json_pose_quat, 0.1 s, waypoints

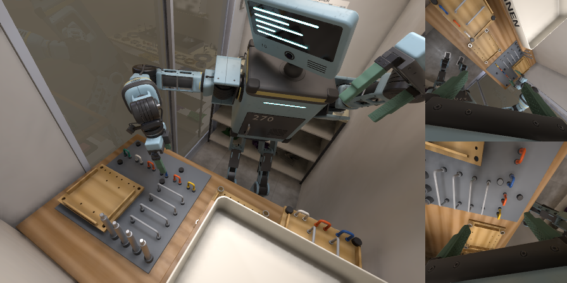R 379 -440 207, 3 23 -97, -100 -9 -5, 110. L 498 9 582, 3 -43 -90, 23 -88 42, 110. Base. Camera 851 -291 780, -72 2 -70, -7 99 10
{"right": {"position": [0.379, -0.440, 0.207], "rotation": [0.096, -0.733, 0.669, 0.068], "gripper": 0.110}, "left": {"position": [0.498, 0.009, 0.582], "rotation": [0.220, 0.969, 0.114, -0.009], "gripper": 0.110}, "base": [0.000, 0.000, 0.000]}

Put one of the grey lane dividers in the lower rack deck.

{"right": {"position": [0.394, -0.428, 0.188], "rotation": [0.075, -0.687, 0.719, 0.068]}, "left": {"rotation": [0.217, 0.970, 0.113, -0.009]}}
